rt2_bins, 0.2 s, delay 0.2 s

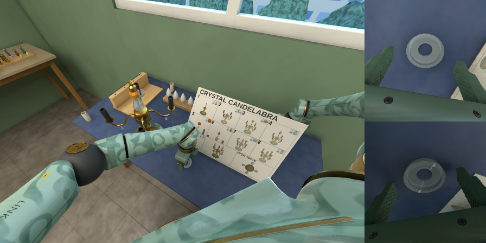R 317 -607 25, 7 24 -97, -96 29 0, 87. L 355 -139 44, -1 -1 -100, 67 -74 0, 87. Base. Head -22 51. Camera 123 -29 629, 59 -23 -77, -37 -93 0

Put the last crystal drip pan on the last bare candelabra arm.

0 128 127 128 128 128 128 54 128 128 128 128 128 128 53 128 128 128 128 128
